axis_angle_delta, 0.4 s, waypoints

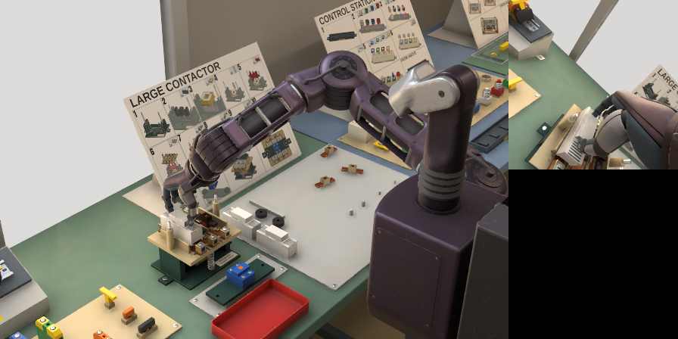R 539 85 128, 0 0 -100, 100 0 0, 24, tips 13 14 104, 13 65 105, 6 37 53, -8 34 48, -18 34 43. Base. Camera -394 896 979, 58 -63 -52, -74 -67 -1

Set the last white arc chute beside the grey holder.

position: -1.4 -2.6 5.4; gripper: 1.0; thumb: 0.1 1.8 -0.4; index: 0.2 -1.9 -0.4; middle: 0.0 0.0 0.0; ring: 0.0 0.0 0.0; little: 0.0 0.0 0.0
base: 0.0 0.0 0.0
